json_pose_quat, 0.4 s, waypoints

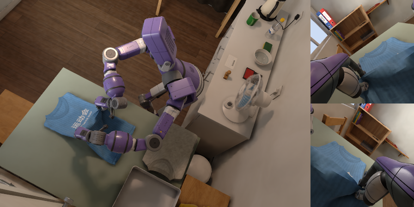R 510 67 934, 6 -6 -100, 72 -69 9, 2, tips 17 32 124, 22 49 125, 4 48 126, -13 47 122. L 646 208 934, 6 -6 -100, -72 69 -8, 1, tips 20 -44 122, 26 -60 126, 4 -59 126, -13 -53 122. Base. Camera 611 662 2426, -27 -32 -91, -93 33 16
{"right": {"position": [0.510, 0.067, 0.934], "rotation": [0.041, 0.919, 0.392, 0.016], "gripper": 0.002, "thumb": [0.017, 0.032, 0.124], "index": [0.022, 0.049, 0.125], "middle": [0.004, 0.048, 0.126], "ring": [-0.013, 0.047, 0.122]}, "left": {"position": [0.646, 0.208, 0.934], "rotation": [0.017, -0.391, 0.919, -0.037], "gripper": 0.001, "thumb": [0.020, -0.044, 0.122], "index": [0.026, -0.060, 0.126], "middle": [0.004, -0.059, 0.126], "ring": [-0.013, -0.053, 0.122]}, "base": [0.000, 0.000, 0.000]}

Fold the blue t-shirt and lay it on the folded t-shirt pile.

{"right": {"position": [0.509, 0.066, 0.968], "rotation": [0.049, 0.919, 0.392, 0.019], "gripper": 0.000, "thumb": [0.019, 0.066, 0.109], "index": [0.018, 0.027, 0.114], "middle": [0.005, 0.036, 0.119]}, "left": {"position": [0.646, 0.208, 0.968], "rotation": [0.019, -0.390, 0.919, -0.048], "gripper": 0.000, "thumb": [0.019, -0.069, 0.108], "index": [0.020, -0.039, 0.117], "middle": [0.005, -0.047, 0.120], "ring": [-0.013, -0.052, 0.122]}}
